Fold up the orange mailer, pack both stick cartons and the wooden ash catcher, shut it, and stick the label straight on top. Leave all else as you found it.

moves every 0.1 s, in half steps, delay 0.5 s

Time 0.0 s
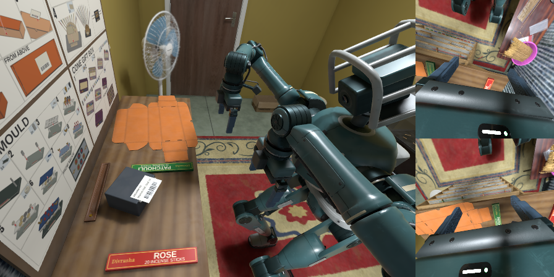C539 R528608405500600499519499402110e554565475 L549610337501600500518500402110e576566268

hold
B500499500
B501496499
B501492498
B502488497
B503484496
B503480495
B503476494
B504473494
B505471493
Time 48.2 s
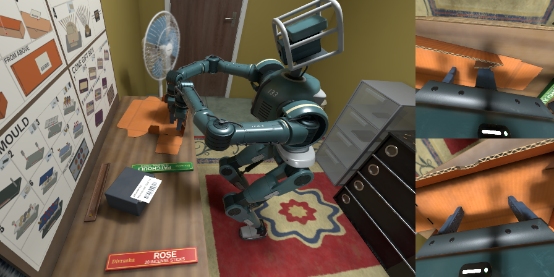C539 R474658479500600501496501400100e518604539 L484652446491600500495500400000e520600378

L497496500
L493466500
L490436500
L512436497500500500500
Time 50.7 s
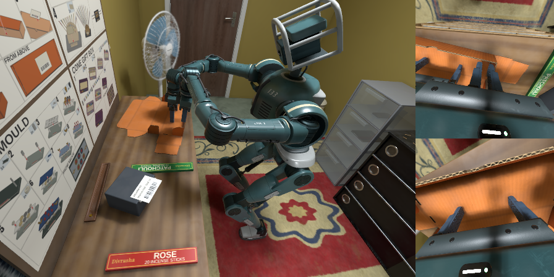C539 R474656480501600501496501400099e519603541 L487639448493600500495500400018e520594379

R502472577 L488544539501500498500
R492484590501500498485e535492547 L489544537498500499528
R470498583499500494500e514490518 L491542536498500499500
R444506560500500490500 L493542530e504522541
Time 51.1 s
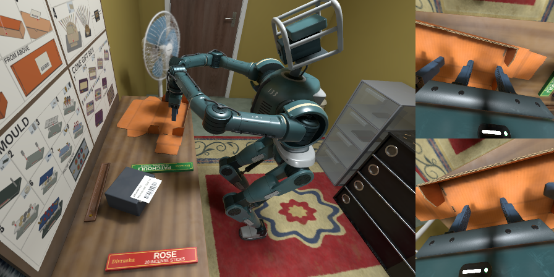C539 R475646491500600500496500400063e524599549 L477642456497600500495500400054e518595393

R426510534501500488500e465500451 L494544518501500498500e506518522
R419508517503500487500 L497536508
R440512507501500488500 L499530502
R469506501 L499524502
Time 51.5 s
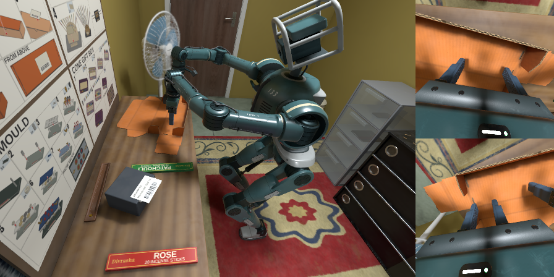C539 R475639507500600500496500400029e530597558 L475651464499600500495499400090e518599403

hold
hold
hold
hold
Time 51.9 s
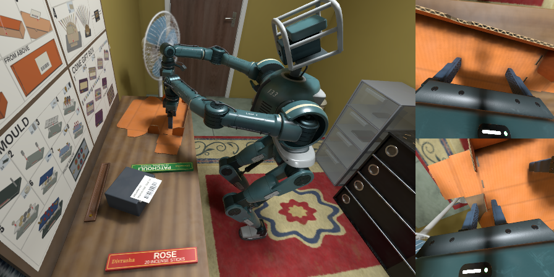C539 R462641516509600499496500400030e524596550 L473658468500600500495500400100e519602409

hold
R497504500
hold
hold
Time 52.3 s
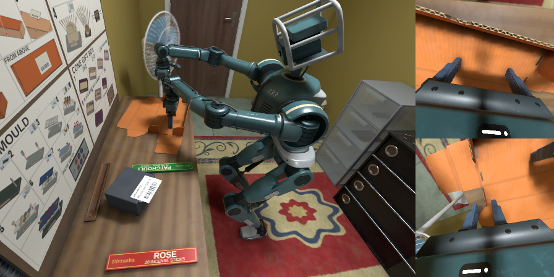C539 R458641516511599499496500400030e521596545 L473658468500600500495500400100e519603409

R497506500
R497522500
R500538500
R500548500
R500548500
R501548498
R501546498
R500530500500502500500
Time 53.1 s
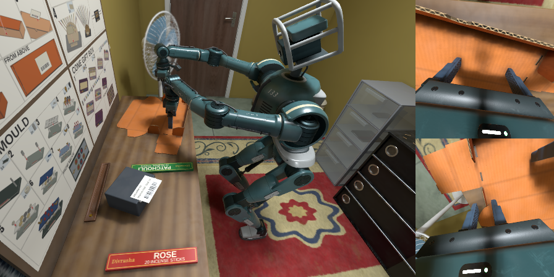C539 R458643516511599499496500400030e521597545 L473658468500600500495500400100e519603409

hold
hold
hold
R497504500500500500470
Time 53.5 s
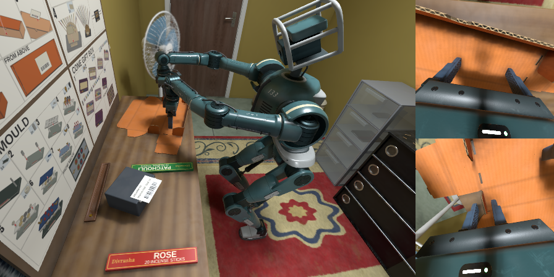C539 R459652516511599499496500400030e522601547 L473658468500600500495500400100e519603409

hold
hold
hold
hold
hold
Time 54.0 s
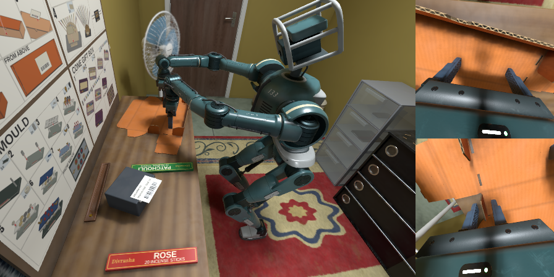C539 R459656516511599499495500400030e522603547 L473658468500600500495500400100e519603409

hold
hold
R498500499500500507500
R500498500500500520500
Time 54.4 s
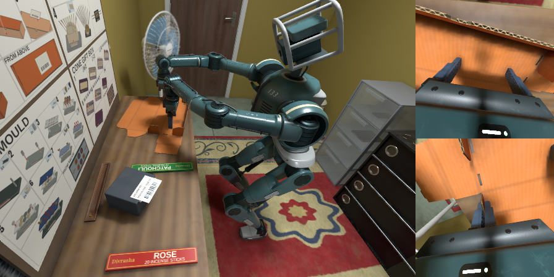C539 R459656516511599500495500400003e522603547 L473658468500600500495500400100e519603409

R501494498499500532500e533490555
R503494500499500534500
R504494498501500536500
R504494498502500534500
R504494498499500534500
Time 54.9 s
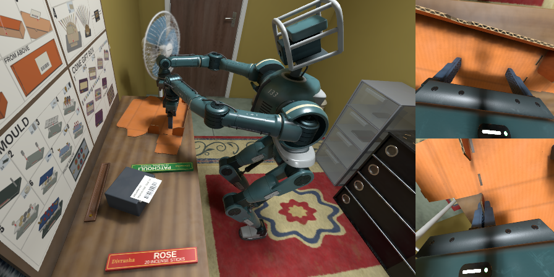C539 R460656516507600500495501400002e523603548 L473658468500600500495500400100e519603409

R505494496499500534500
R507494498501500536500
R507496498501500536500
R507496498499500534500
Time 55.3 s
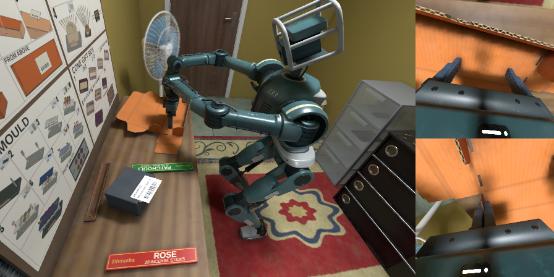C539 R460654516481598502495501400002e531602559 L473658468500600500495500400100e519603409

R507496498499500534500
R508496496499500534500 L499502504500500500497
R508498496501498536500 L498466509
R508498496499498527500 L499440502500502500483
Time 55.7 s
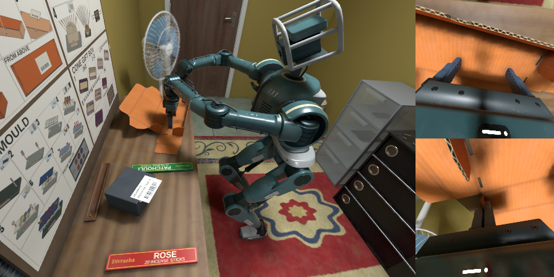C539 R462653516457590503495501400002e538603567 L473658468500600500495500400100e519603409

L496438479498502499500
L491454463500500497478
L490460457501500496500
L491462456499500494477
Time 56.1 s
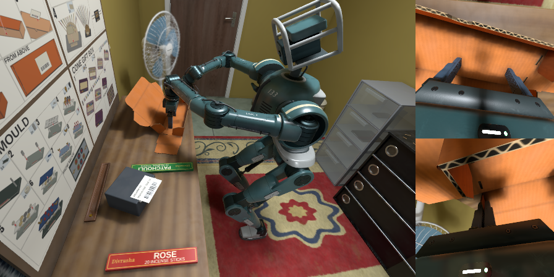C539 R463652516436576503495500400002e545606573 L473658469501600500495500400097e519603409

R498504503500502503500 L490464454499500494500
L478474446499500494480
L463488429499500494500
R497502500 L457506424499500494488
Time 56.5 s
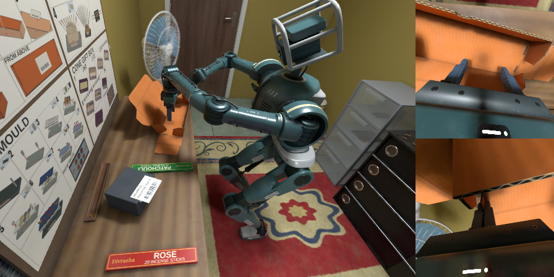C539 R464652515429571503496499400002e548607575 L472646464502600499495500400069e519597408

L461520432501500496500
L476534456500500497500
L489546479e499516492
L501552496
